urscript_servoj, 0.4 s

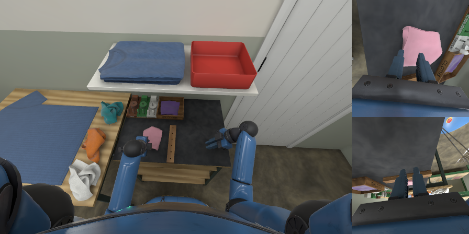R joints 12 2 110 41 -115 -85, 430 -157 90, 0 60 -80, -100 0 0, 15. L joints -7 -17 127 -3 -81 -83, 428 185 63, 49 0 -87, 87 0 49, 29. Torso joints 619. Head 3 54. Camera 102 4 795, 58 3 -81, 5 -100 0
servoj([0.2147, 0.0353, 1.9247, 0.7079, -2.0050, -1.4904]) # right
rq_move(213) # right
servoj([-0.1268, -0.2946, 2.2115, -0.0607, -1.4128, -1.4486]) # left
rq_move(176) # left
set_torso([0.619])
set_head([0.0511, 0.9499])

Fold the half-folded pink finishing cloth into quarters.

servoj([-0.0561, -0.2182, 2.1825, -0.0234, -1.5620, -1.5190]) # left
rq_move(140) # left
set_head([0.0534, 0.9492])
